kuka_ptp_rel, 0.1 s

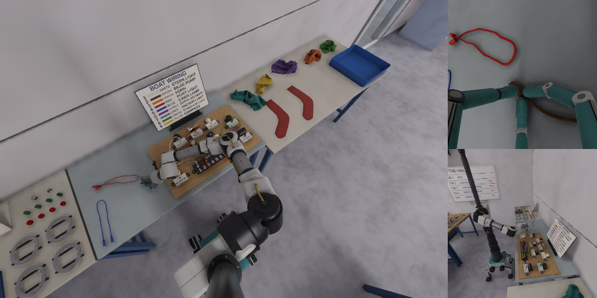R joints 67 23 -96 82 -125 29 20, 595 156 0, 42 57 -71, -41 -57 -71, 7, tips 0 -13 199, 8 3 199, -8 3 199. Torso joints 452. Base. Camera 32 -43 1106, 38 -27 -89, -59 -81 0

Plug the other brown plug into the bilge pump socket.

GRIP(0.0)
